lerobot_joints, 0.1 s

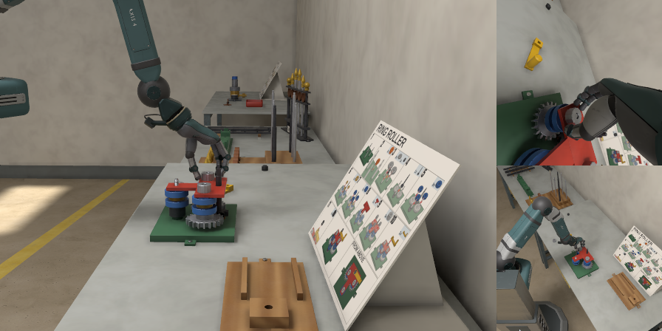R joints 50 48 119 -27 -25, 391 -402 115, -13 -25 -96, 86 -51 2, 42, tips 15 18 124, 24 75 125, 6 76 126. Torso joints 769. Base. Camera -662 -1118 437, 84 48 -23, 50 -87 1
{"j1.pos": 50.4, "j2.pos": 47.8, "j3.pos": 118.6, "j4.pos": -27.3, "j5.pos": -25.4, "grip.pos": 44, "thumb_x.pos": 14.8, "thumb_y.pos": 18.3, "thumb_z.pos": 124.3, "index_x.pos": 23.9, "index_y.pos": 75.4, "index_z.pos": 125.3, "middle_x.pos": 5.9, "middle_y.pos": 75.7, "middle_z.pos": 125.7, "t1.pos": 769.1, "forward.pos": 0.0, "left.pos": 0.0, "turn_left.pos": 0.0}

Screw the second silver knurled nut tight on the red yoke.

{"j1.pos": 50.0, "j2.pos": 48.0, "j3.pos": 118.7, "j4.pos": -27.8, "j5.pos": -29.6, "grip.pos": 44, "thumb_x.pos": 14.8, "thumb_y.pos": 18.5, "thumb_z.pos": 124.3, "index_x.pos": 23.9, "index_y.pos": 75.2, "index_z.pos": 125.3, "middle_x.pos": 5.9, "middle_y.pos": 75.6, "middle_z.pos": 125.7, "t1.pos": 769.0, "forward.pos": 0.0, "left.pos": 0.0, "turn_left.pos": 0.0}
